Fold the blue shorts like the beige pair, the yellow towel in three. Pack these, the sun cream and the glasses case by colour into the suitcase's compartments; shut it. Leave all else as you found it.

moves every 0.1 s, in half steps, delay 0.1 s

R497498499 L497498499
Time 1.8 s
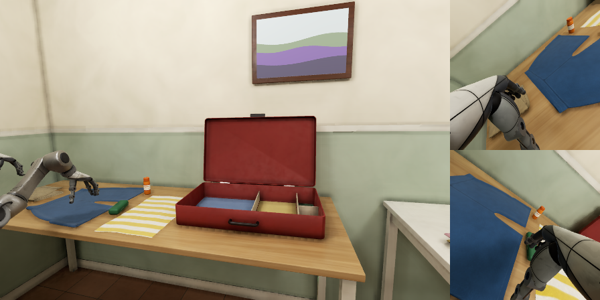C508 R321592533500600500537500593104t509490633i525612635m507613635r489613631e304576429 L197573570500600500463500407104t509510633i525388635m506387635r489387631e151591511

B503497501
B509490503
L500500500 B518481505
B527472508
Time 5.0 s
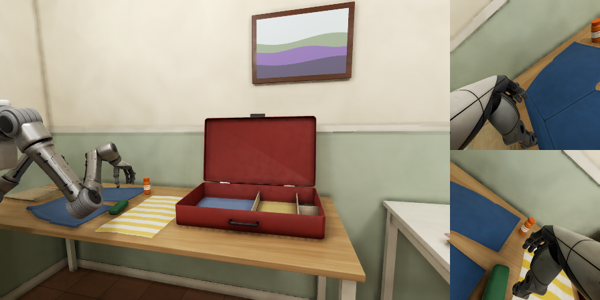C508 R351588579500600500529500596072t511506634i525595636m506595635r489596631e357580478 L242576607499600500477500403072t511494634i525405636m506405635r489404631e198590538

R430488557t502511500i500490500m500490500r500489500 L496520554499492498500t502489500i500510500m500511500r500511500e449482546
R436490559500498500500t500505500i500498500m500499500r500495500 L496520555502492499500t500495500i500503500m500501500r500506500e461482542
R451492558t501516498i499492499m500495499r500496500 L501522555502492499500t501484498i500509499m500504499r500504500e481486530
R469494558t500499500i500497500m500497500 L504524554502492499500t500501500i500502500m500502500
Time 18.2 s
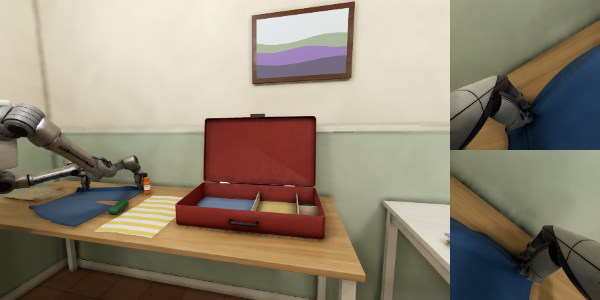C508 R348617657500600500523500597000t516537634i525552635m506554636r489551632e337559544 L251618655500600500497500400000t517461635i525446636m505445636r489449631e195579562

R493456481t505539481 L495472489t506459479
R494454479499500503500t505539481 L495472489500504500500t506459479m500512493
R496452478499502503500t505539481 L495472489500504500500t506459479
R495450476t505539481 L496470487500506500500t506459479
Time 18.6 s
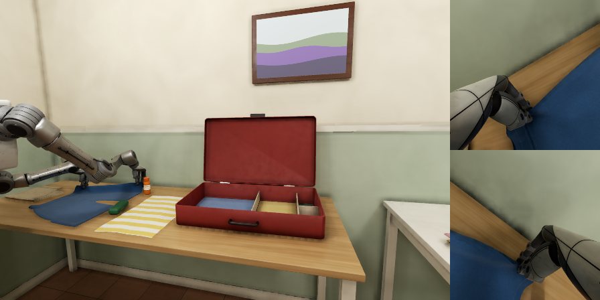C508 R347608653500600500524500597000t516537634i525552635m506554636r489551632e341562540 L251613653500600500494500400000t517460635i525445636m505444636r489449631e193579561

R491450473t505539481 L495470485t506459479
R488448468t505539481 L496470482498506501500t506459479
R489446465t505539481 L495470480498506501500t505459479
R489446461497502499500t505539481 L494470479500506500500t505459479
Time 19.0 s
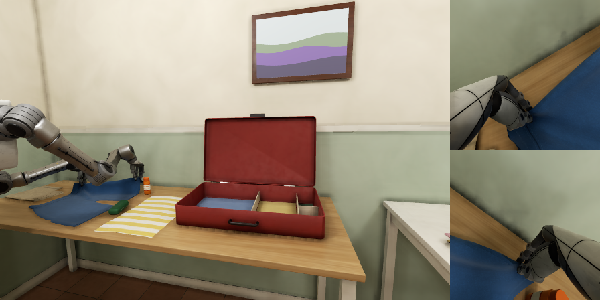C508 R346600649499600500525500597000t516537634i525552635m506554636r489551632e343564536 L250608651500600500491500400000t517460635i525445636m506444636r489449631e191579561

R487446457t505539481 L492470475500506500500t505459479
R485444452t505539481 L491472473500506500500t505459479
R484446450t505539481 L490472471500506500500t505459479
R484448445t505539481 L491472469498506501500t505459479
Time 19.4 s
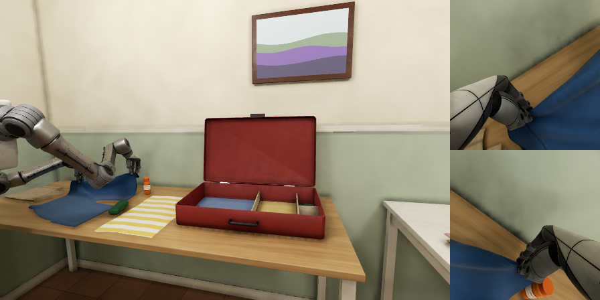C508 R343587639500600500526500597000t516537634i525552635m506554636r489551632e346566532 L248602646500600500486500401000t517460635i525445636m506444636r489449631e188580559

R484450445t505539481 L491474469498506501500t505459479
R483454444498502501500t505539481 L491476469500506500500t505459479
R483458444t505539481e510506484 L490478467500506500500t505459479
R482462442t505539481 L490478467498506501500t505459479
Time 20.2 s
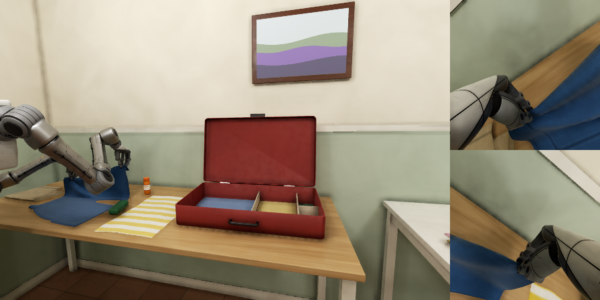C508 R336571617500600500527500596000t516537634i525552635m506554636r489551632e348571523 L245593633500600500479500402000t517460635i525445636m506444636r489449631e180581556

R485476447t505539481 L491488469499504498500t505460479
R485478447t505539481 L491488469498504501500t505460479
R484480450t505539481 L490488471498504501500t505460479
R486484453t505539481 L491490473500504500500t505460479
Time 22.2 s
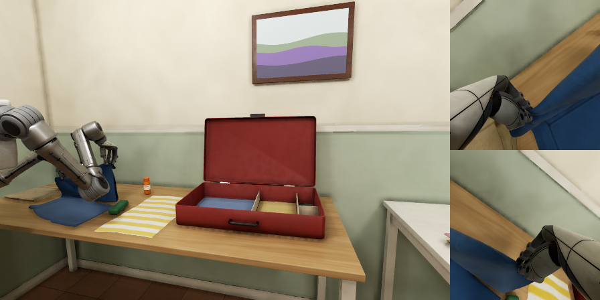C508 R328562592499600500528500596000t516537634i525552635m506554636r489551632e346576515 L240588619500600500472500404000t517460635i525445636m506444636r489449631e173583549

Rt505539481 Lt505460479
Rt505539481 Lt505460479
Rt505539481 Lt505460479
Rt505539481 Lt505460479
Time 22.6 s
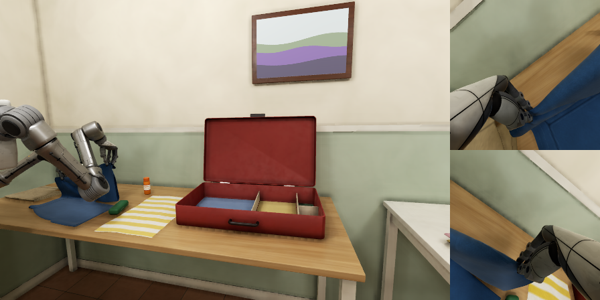C508 R328562592499600500528500596000t516537634i525552635m506554636r489551632e346576515 L240588619500600500472500404000t517460635i525445636m506444636r489449631e173583549

Rt505539481 Lt505460479
Rt505539481 Lt505460479
Rt505539481 Lt505460479
Rt505539481 Lt505460479
Rt505539481 L500498500t505460479
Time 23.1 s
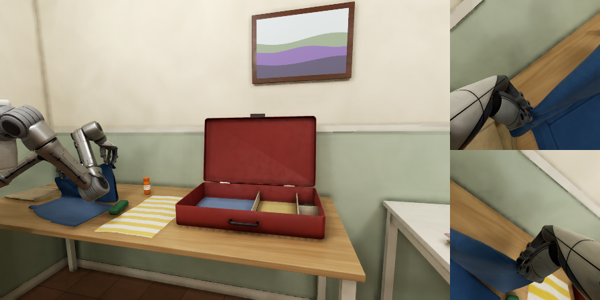C508 R328562592499600500528500596000t516537634i525552635m506553636r489551632e346576515 L240588619500600500472500404000t517460635i525445636m506444636r489449631e173583549

R500498500t505539481 L501498502t505460479 B499500500
R502498504t505539481 L502498504t505460479 B497500500
R504498507t505539481 L504498507t505460479 B495500500
R504498509t505539481 L503498510t505460479 B494500500
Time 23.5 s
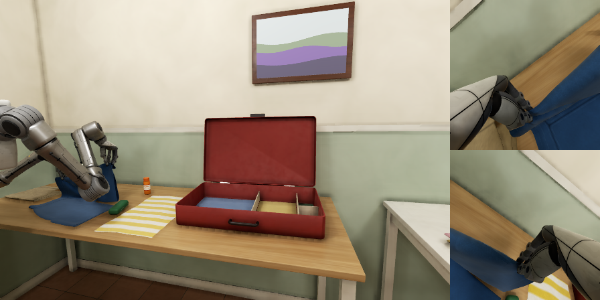C508 R328562593499600500528500596000t516537634i525552635m506553636r489551632e346576515 L240589620500600500472500404000t517460635i525445636m506444636r489449631e173583549

R504498512t505539481 L504498513t505460479 B492500501
R505498515500500500500t505539481 L506498517t505460479 B490500501
R507498519t505539481 L507498519500502500500t505460479 B489500500
R508496521t505539481 L508498521t505460479 B488500500
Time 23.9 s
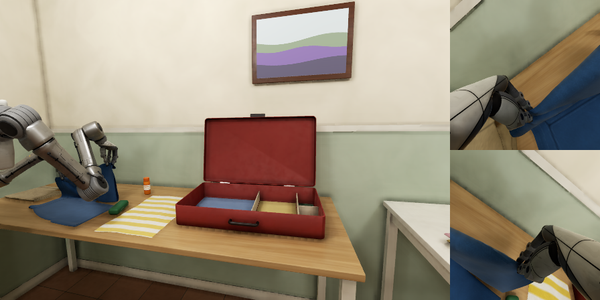C508 R328562593499600500528500596000t516537634i525552635m506554636r489551632e345575514 L240589620500600500473500404000t517460635i525445636m506444636r489449631e174582548

R509498522t505539481 L508498525t505460479 B486500501
R511498526t505539481 L510498529t505460479 B485500501
R511496526t505539481 L510496529t505460479 B484501501
R510496529t505539481 L510498529t505460479 B484501500
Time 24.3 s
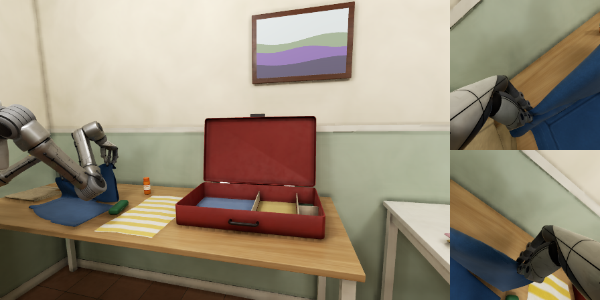C508 R328562593499600499528501596000t516537634i525552635m506554636r489551632e345573511 L240589620500600499472499404000t517460635i525445636m506444636r489449631e174581546

R510498529t505539481 L511498530t505460479 B483500501
R511498530t505539481 L512498532t505460479 B483500501
R513498530t505539481 L513498531t505460479 B482500501
R513496530t505539481 L511496530t505460479 B483500500
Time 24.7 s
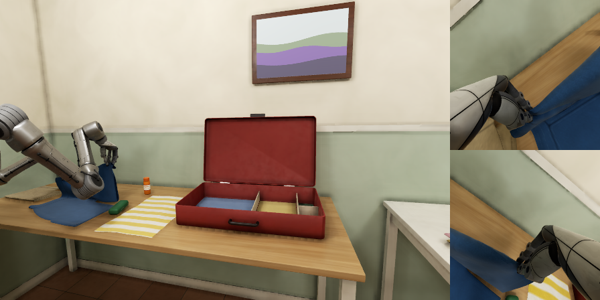C508 R328562593499600499528501596000t516537634i525552635m506553636r489551632e343571508 L240589620500600499472499404000t517459635i525445636m506444636r489449631e175579544

R512498528500502500500t505539481 L511498530t505460480 B483500501
R512498528t505539481 L511496530t505460480 B483501501
R510498529t505539481 L510500529t505460480 B483501501
R509496527502500499500t505539481 L509496527502502499500t505460480 B484500500
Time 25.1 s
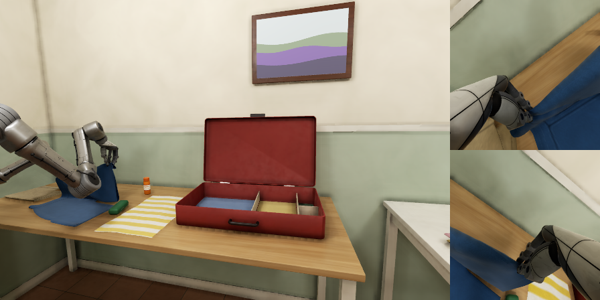C508 R329562593499600499528501596000t516537634i525552635m506553636r489551632e341568505 L241589620500600499472499404000t517459635i525445636m506444636r489449631e175576542

R508498525t505539481 L511496526t505460480 B485500500
R509498522t505539481 L510498524t505460479 B487500501
R510498520t505539481 L508498521t505460479 B488500501
R507498519t505539481 L505498520t505460479 B489500501
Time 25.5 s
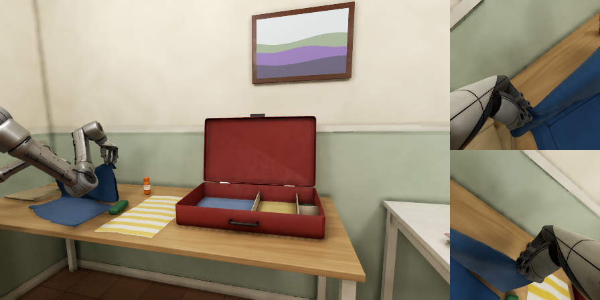C508 R328562593499600499528501596000t516537634i525552635m506553636r489551632e340566502 L241588620500600500472500404000t517459635i525445636m506444636r489449631e176574540

R505496515t505539481 L505498515t505460479 B490500500
R504496512t505539481 L504496512t505460479 B492500500
R504498509t505539481 L503498510t505460479 B494500500
R503498505t505539481 L502498508t505460479 B496500500
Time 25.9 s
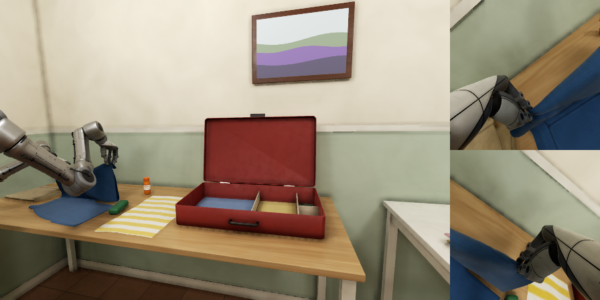C508 R329562593499600499528501596000t516537634i525552635m506554636r489551632e339564501 L241589620500600500472500404000t517459635i525445636m506444636r489449631e177572538

R502498504t505539481 L502498504t505460479 B497500500
Rt505539481 L500498500t505460479
Rt505539481 L499498498t505460479
Rt505539481 Lt505460479
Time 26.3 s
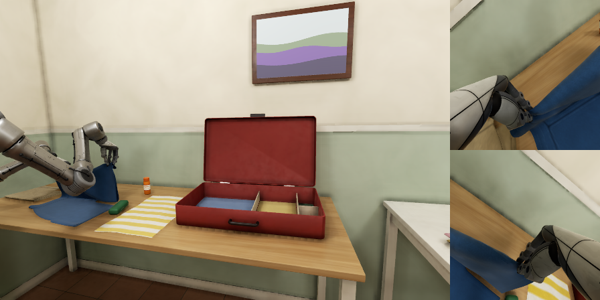C508 R329562593499600500528501596000t516537634i525552635m506554636r489551632e338564500 L241589620500600500472500404000t517459635i525445636m506444636r489449631e177572537

Rt505539481 Lt505460479
Rt505539481 Lt505460479
Rt505539481 Lt505460479
Rt505539481 Lt505460479
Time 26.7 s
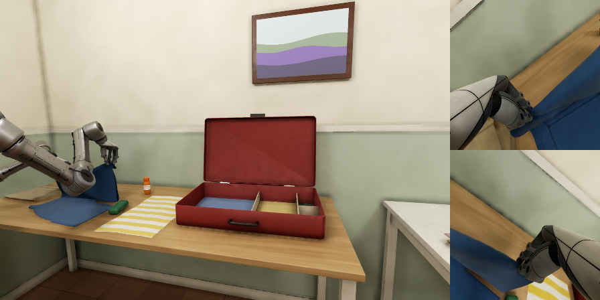C508 R329562593499600500528501596000t516537634i525552635m506554636r489551632e338564500 L241589620500600500472500404000t517459635i525445636m506444636r489449631e177572537

Rt505539481 Lt505460479
Rt505539481 Lt505460479
Rt505539481 Lt505460479
Rt505539481 Lt505460479
Rt505539481 Lt505460479
R498498492t505539481 L497498495t505460479
R494500483t505539481 L497498490t505460479
R491504473t505539481 L495498485500502500500t505460479
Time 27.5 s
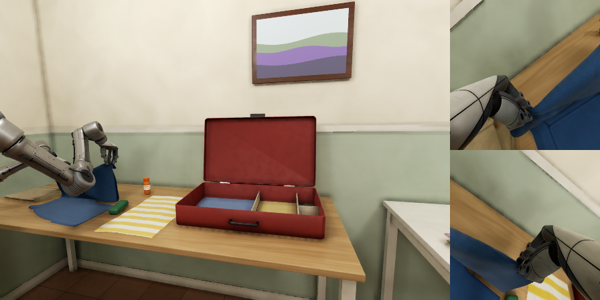C508 R329562592499600500528500596000t516537634i525552635m506554636r489551632e338564500 L241589620500600500472500404000t517459635i525445636m506444636r489449631e177572537

R487506466t505539481 L495500480t505460479
R487506462t505539481 L492502479500502500500t505460479
R486510458500502500500t505539481 L493502477500502500500t505460479
R485512456t505539481 L493502477500504500500t505460479
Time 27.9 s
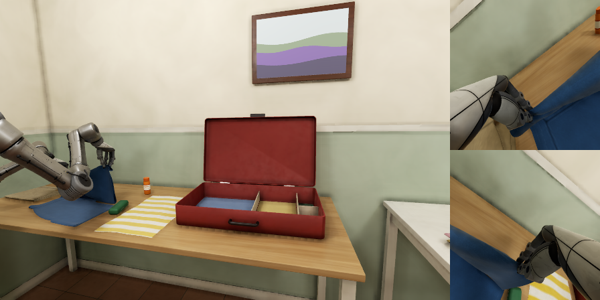C508 R326564585499600500528500596000t516537634i525552635m506554636r489551632e338567495 L240589616500600500471500404000t517459635i525445636m506444636r489449631e175573535

R483516453t505539481 L492506475500504500500t505460479
R483518448t505539481 L491508473500504500500t505460479
R482520446499500498500t505539481 L490508471500504500500t505460479
R482524446t505539481 L489510470500504500500t505460479
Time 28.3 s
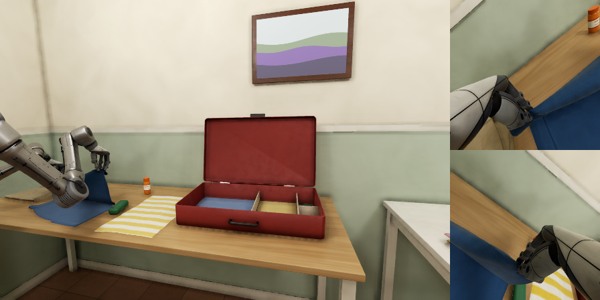C508 R323567577500600500529500596000t516537634i525552635m506554636r489551632e337573488 L238591612500600500468500405000t517459635i525445636m506444636r489449631e172576531

R482528446t505539481 L489510470500504500500t505460479
R482532446498502501500t505539481 L491512469498504501500t505460479
R484534445t505539481 L491514469500506500500t505460479
R484538445t505539481 L491518469500506500500t505460479
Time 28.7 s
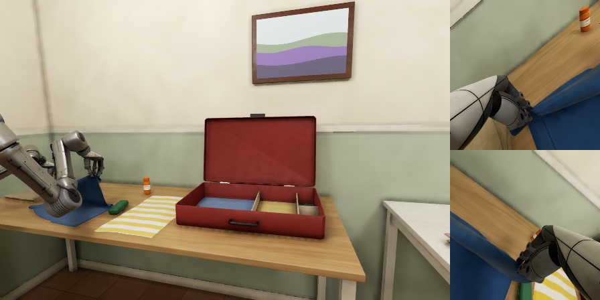C508 R319574565500600500530500595000t516537634i525552635m506554636r489551632e335579479 L236593605500600500465500406000t517459635i525445636m506444636r489449631e169578527

R485542447t505539481 L489520470500506500500t505460480
R484548450500502500500t505539481 L489522470t505460480
R485552452t505539481 L490524471500504500500t505460479
R485554452t505539481e496518433 L493526472500506500500t505460479
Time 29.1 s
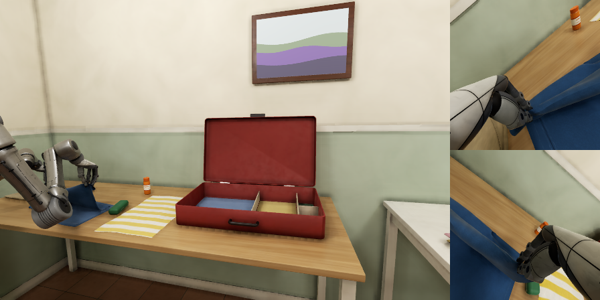C508 R316582556500600500530500595000t516537634i525552635m506554636r489551632e332584466 L234597600500600500462500407000t517459635i525445636m506444636r489449631e165581521

R487554455t505539481e496514435 L493528472500506500500t505460479
R488552459t505539481e493512436 L492528475498506501500t505460479
R489550461498502501500t505539481e488510441 L493524477500506500500t505460479
R490548462t505539481 L492524479500504500500t505460479
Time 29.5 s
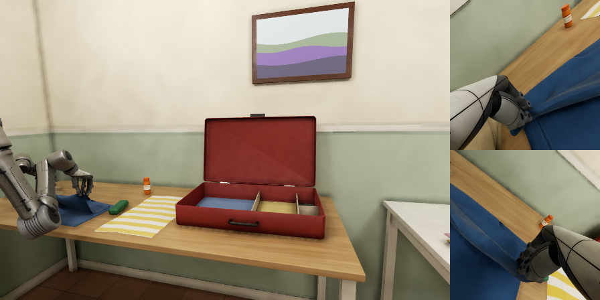C508 R313594546500600500531500595000t516537634i525552635m506554636r489551632e331588452 L232604594500600500458500409000t517459635i525445636m506444636r489449631e162583516

R490546467t505539481 L493522481500504500500t505460480
R490544471t505539481 L494522483500504500500t505460480
R491540473502502499500t505539481 L497520486500504500500t505460479
R493538477t505539481 L496520487500504500500t505460479
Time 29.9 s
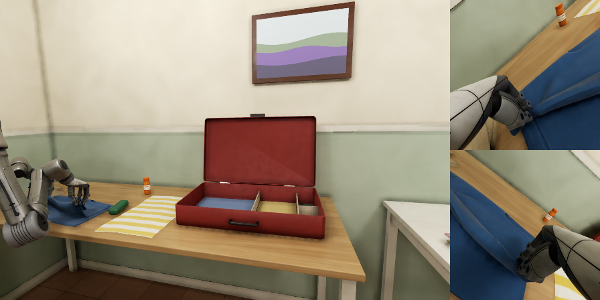C508 R311604540500600499532501595000t516537634i525552635m506554636r489551632e328589441 L231609591500600500455500411000t517459635i525445636m506444636r489449631e159584511

R494534479t505539481 L496516488500504500500t505460479
R496530482t505539481 L495514489t505460479
R496526484t505539481 L496514491500502500500t505460479
R496520488t505539481 L496510493t505460479
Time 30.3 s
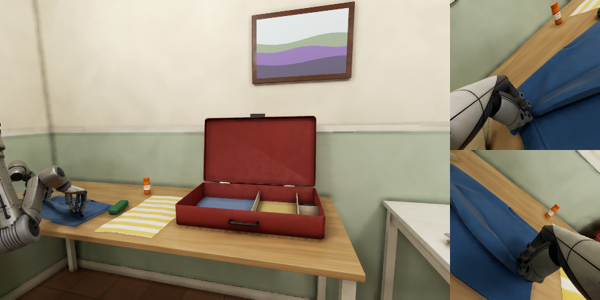C508 R310610536500600500533500595000t516537634i525552635m506554636r489551632e326589433 L231612589500600500453500411000t517459635i525445636m506444636r489449631e157585509

R498510492t505539481 Lt505460479
Rt505539481 Lt505460479
R499498498500502500500t505539481 Lt505460479
R499498498t505539481 Lt505460479
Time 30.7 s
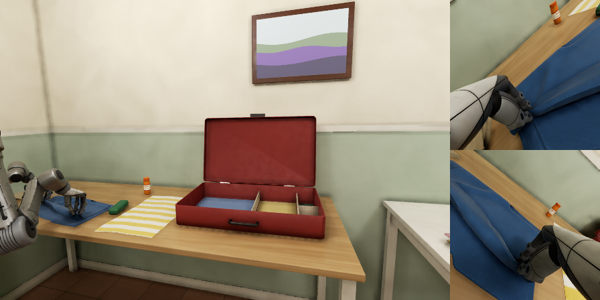C508 R310613535500600500533500595000t516537634i525552635m506554636r489551632e325589430 L230614588500600500453500412000t517459635i525445636m506444636r489449631e157585507

Rt505539481 Lt505460479
Rt505539481 Lt505460479
Rt505539481 Lt505460479
R501494502t505539481 L502496499t505460479
R504484507t505539481 L502492504t505460479
R504474513t505539481 L503488505500498500500t505460479
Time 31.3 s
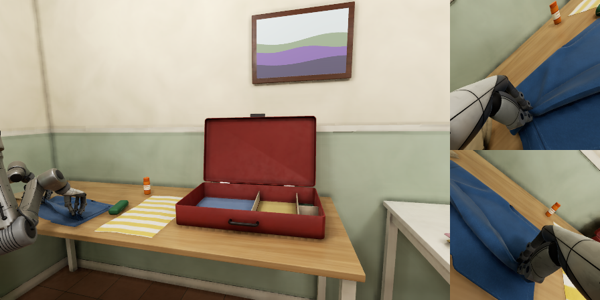C508 R310613535500600500533500594000t516537634i525552635m506554636r489551632e325590431 L230614588500600500453500412000t517459635i525445636m506444636r489449631e157585508

R506470517500498500500t505539481 L502486508t505460479
R507466519t505539481e517496538 L504484507500498500500t505460479
R509462522t505539481 L503482510500496500500t505460479
R510460524t505539481 L504482512t505460479
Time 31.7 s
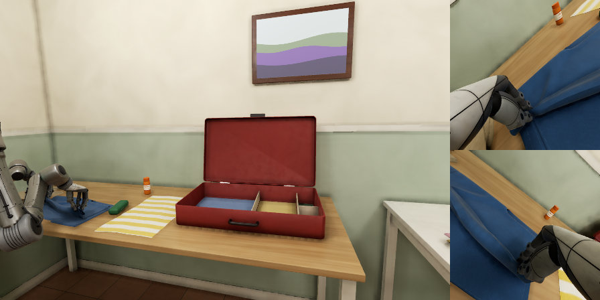C508 R311607539500600500532500595000t516537634i525552635m506554636r489551632e327589436 L231611590500600500454500411000t517459635i525445636m506444636r489449631e158584510

R510458529t505539481 L504480513500496500500t505460479
R509456531t505539481 L504480513t505460479
R510454533t505539481 L505478515500496500500t505460479
R513454536500498500500t505539481 L506478517500496500500t505460479
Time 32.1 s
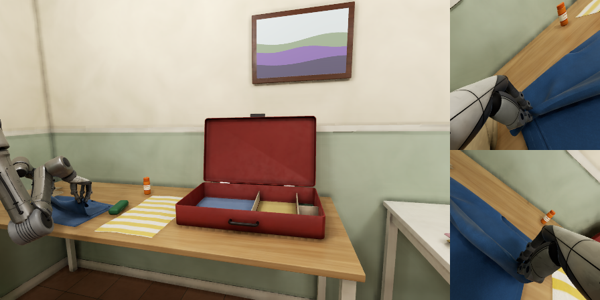C508 R313600544500600500533500595000t516537634i525552635m506554636r489551632e329589446 L232608592500600500456500410000t517459635i525445636m506444636r489449631e160584513

R515452539t505539481 L507476519500496500500t505460479
R515452544t505539481 L507476519500496500500t505460479
R514452547t505539481 L508476521502496499500t505460479
R517450552t505539481 L508476525502496499500t505460479
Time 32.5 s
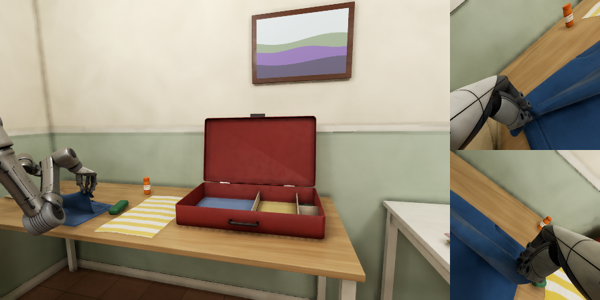C508 R316591552500600500532500595000t516537634i525552635m506554636r489551632e331586459 L233604596500600500459500409000t517459635i525445636m506444636r489449631e163582517

R520448562500498500500t505539481 L509474531500496500500t505460479
R522446572t505539481e521462586 L511472535500496500500t505460479
R525444581t505539481 L513470538500496500500t505460479
R528442582t505539481 L513470540500494500500t505460479
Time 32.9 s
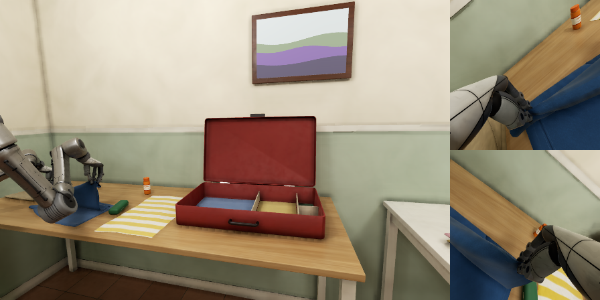C508 R320580566500600499531501595000t516537634i525552635m506554636r489551632e334581474 L236599603500600500462500408000t517459635i525445636m506444636r489449631e167580523

R528444582t505539481 L513472540t505460479
R525450577502498499500t505539481 L514474538503496501500t505460479
R521456568t505539481 L512476532503496501500t505460479e517478534
R517466552t505539481 L510480524t505460479
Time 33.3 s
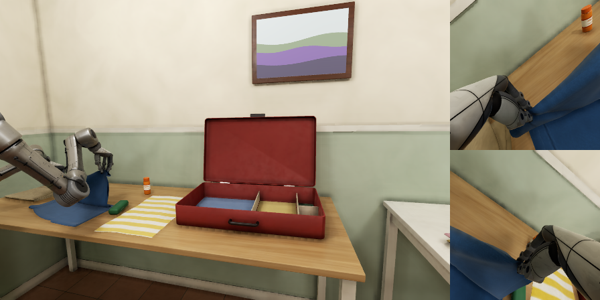C508 R326569583500600499530501595000t516537634i525552635m506554636r489551632e337571491 L239593612500600500465500406000t517459635i525445636m506444636r489449631e172576531

R512478532t505539481 L505488515t505460479
R504492507t505539481 L501496502t505460479
R495508480t505539481 L496502488t505460479
R489522456t505539481 L495508476500502500500t505460479
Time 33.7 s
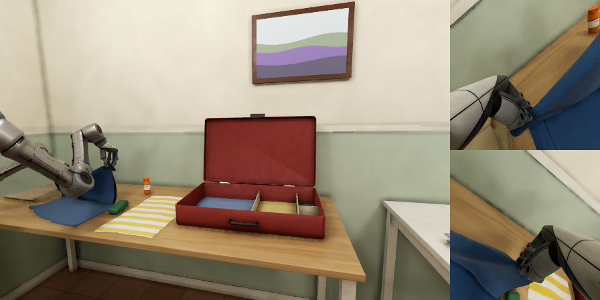C508 R329565591500600499530501595000t516537634i525552635m506554636r489551632e338566498 L240591616500600500466500406000t517459635i525445636m506444636r489449631e174574534

R482536437t505539481 L492516466500504500500t505460479
R480546425t505539481 L489522461500506500500t505460479
R477554418500502500500t505539481 L487526457500506500500t505460479
R476556416t505539481 L487528457500506500500t505460479
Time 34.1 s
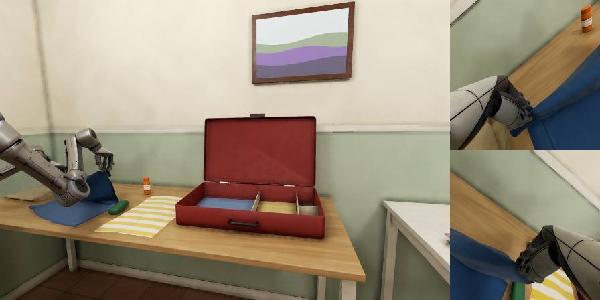C508 R326572580500600500530500595000t516537634i525552635m506554636r489551632e337573487 L239594610500600500464500407000t517459635i525445636m506444636r489449631e171577529

R478558420t505539481e493540419 L488528459500506500500t505460479
R479556428498502501500t505539481e493532423 L489526465500506500500t505460479
R483554439t505539481 L492526470500506500500t505460479
R486550449t505539481 L493524477500506500500t505460479
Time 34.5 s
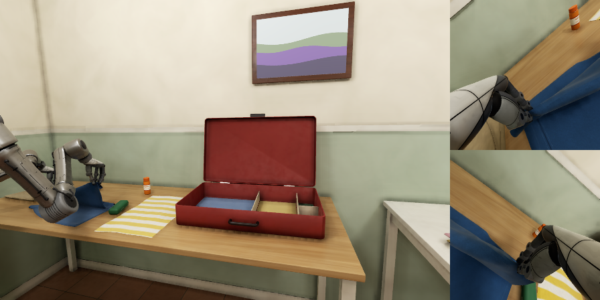C508 R321584564500600501531499595000t516537634i525552635m506554637r489551632e335582470 L236600602500600501460500408000t517459635i525445636m506444636r489449631e166581522

R488550454t505539481 L494524479t505460479
R487548457t505539481 L495520480497504499500t505460479
R489548461t505539481 L495520480497504499500t505460479
R490546462500502500500t505539481 L495520485500504500500t505460479
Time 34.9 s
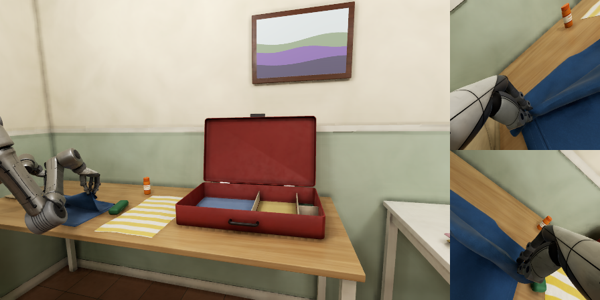C508 R318594554500600500532500595000t516537634i525552635m506554637r489551632e332586457 L235605598500600500457500410000t517459635i525445636m506444636r489449631e163582518

R490546467t505539481 L495520485500504500500t505460479
R492544470t505539481 L496520487500504500500t505460479
R492542475t505539481 L496518488t505460479
R493538477t505539481 L497516490500502500500t505460479
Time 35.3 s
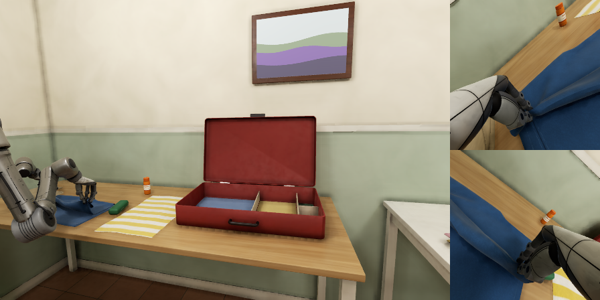C508 R316604548500600500533500595000t516537634i525552635m506554637r489551632e329588446 L234610595500600500454500411000t517459635i525445636m506444636r489449631e161583514

R494536479t505539481 L497514490t505460479
R495532480t505539481 L498512492500502500500t505460479
R496528482500502500500t505539481 L498512492t505460479
R497522486t505539481 L497508495500502500500t505460479
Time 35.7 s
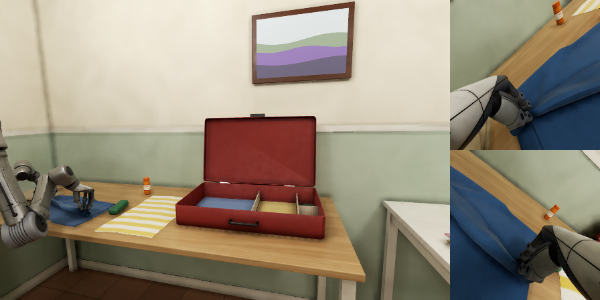C508 R315611544500600500533500595000t516537634i525552635m506554637r489551632e327589439 L234613594500600500453500412000t517459635i525445636m506444636r489449631e161584512

R498512492t505539481 L498504496t505460479
Rt505539481e507498501 Lt505460479
Rt505539481 Lt505460479
Rt505539481 Lt505460479
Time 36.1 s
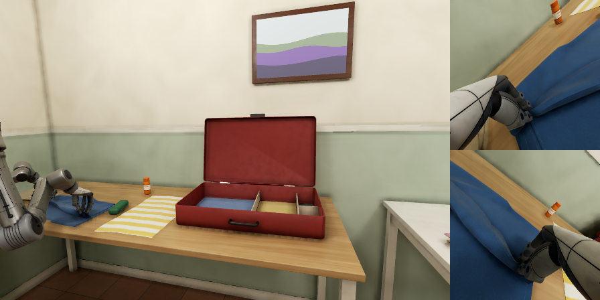C508 R314615542500600500533500594000t516537634i525552635m506554637r489551632e327589436 L234615593500600500452500412000t517459635i525445636m506444636r489449631e160584512

Rt505539481 Lt505460479
Rt505539481 Lt505460480
Rt504532486i496486493m500492494r500505500 Lt504468485i495517492m500507496r500496501
Rt500510495i500505500m500508498r499517501 Lt500492495i499498499m501492499r499484502
Rt498488500i501522501m500523499r500527500 Lt497516500i498478500m501481500r500475501
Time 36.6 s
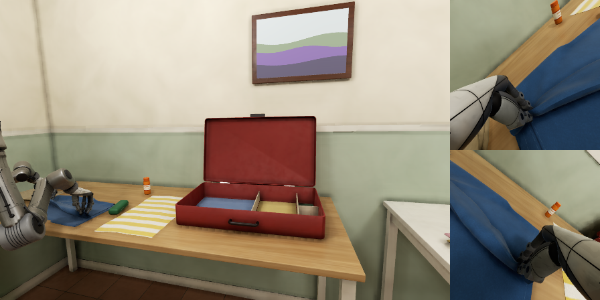C508 R314615542500600500533500594000t516538634i524552635m507554636r489552632e327589436 L234615593500600500452500412000t517459635i527446636m506444636r489448631e160584512

Rt497481501i501525501m499520500r500520500 Lt496522500i495474500m500477500r500473500
Rt496478502i500521500m499517500r500509499 Lt496524501i498478499m500483500r500485499
Rt498490500i500511499m500509500r500507499 Lt498510500i499490500r500494499
Ri500504499m500505500 Li500497500
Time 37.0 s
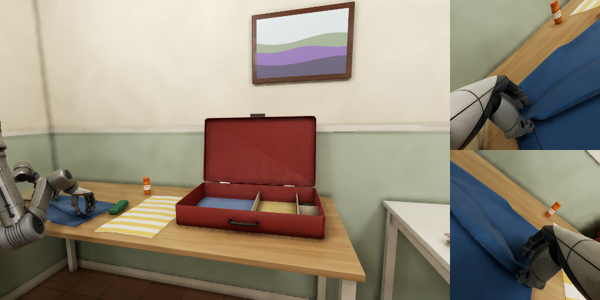C508 R314615542500600500533500594038t514523634i525578636m506577635r489577632e327589437 L234615593500600499452500412040t514478634i525421635m506421635r489419632e160584512

Rr500504500 Lt500499500
Li500501500
hold
Rt500501500
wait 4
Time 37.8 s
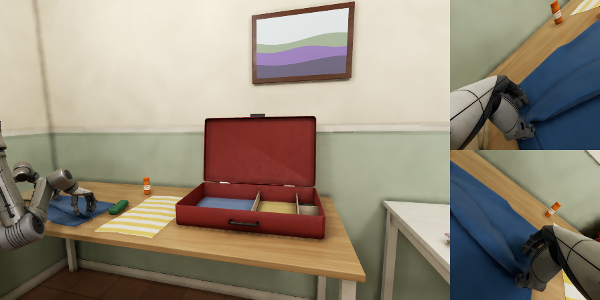C508 R314615542500600500533500594045t514520634i525581635m506581635r488582631e327589437 L234615593500600500452500412045t514480634i525419636m506419635r489418632e160584512

hold
R497498495 L497498495
R497498490 L497498490
R496498484 L495498485
R495498480 L490498480
R492498475 L489498479
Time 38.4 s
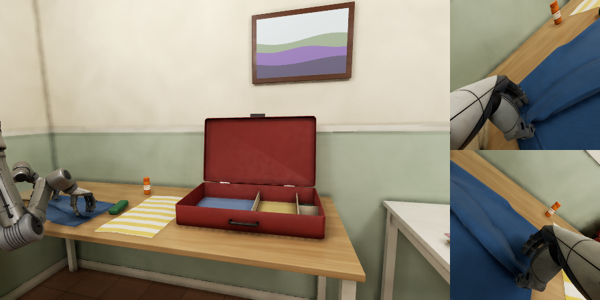C508 R314615541500600500533500594045t514521634i525581635m506581635r488582631e327589435 L233615592500600500452500412045t514480634i525419636m506419635r489418632e159585510

R493496472 L488496477
R492496470 L487496475
R492498470 L488496472
R491498469 L488498472
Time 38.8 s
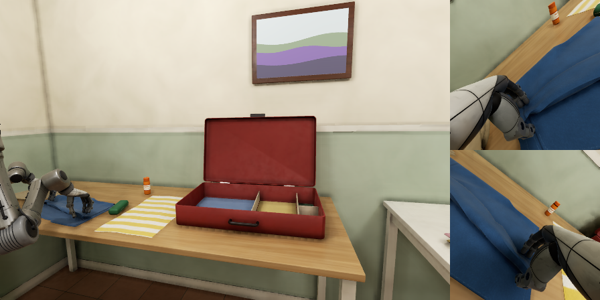C508 R313614536500600500533500594045t514521634i525581635m506581635r488582631e326589430 L231614588500600500452500412045t514480634i525419636m506419635r489418632e157585507

R491498469 L487498470
R491496469 L488498472
R492496470 L488496472
R493498472 L488498477
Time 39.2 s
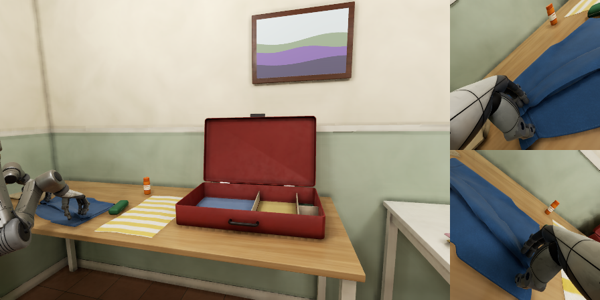C508 R311614529500600500533500594045t514521634i525581635m506581635r488582631e324589424 L228614581500600500452500412045t514480634i525419636m506419635r489418632e154586502

R494500474 L489496479
R495498480 L491498482
R496498484 L495498485
R496498488 L496498491
